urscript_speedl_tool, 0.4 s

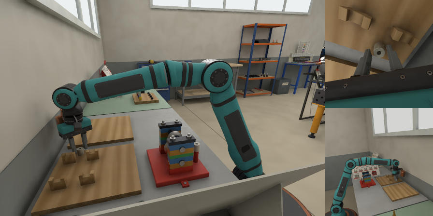R -346 386 592, 0 100 0, -66 0 -75, 34. Base. Camera 1282, 0 34 94, 100 1 0

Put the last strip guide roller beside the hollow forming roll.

speedl(in_tool([0.000, 0.001, 0.001, 0.00, 0.00, 0.00]), a=5)
rq_move(255)
set_base([0.000, 0.000, 0.000])
